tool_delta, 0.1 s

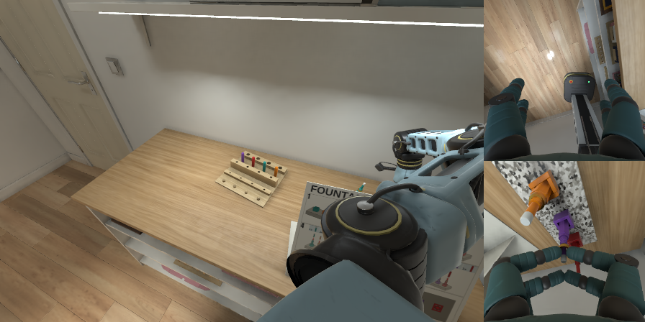R 572 528 399, 27 92 -29, 73 0 68, 5, tips 19 -11 110, 19 10 109, -19 7 108, -19 -7 108. L -477 293 80, 0 100 0, 70 0 72, 112, tips 19 66 131, 19 -66 131, -19 -66 131, -19 66 131. Base. Head -46 41. Camera 634, 0 66 75, 100 0 0

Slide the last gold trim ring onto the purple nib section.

R503499505500500500495t500502499i500496497m500500500r500500500 L500500500 B500500500 E500500
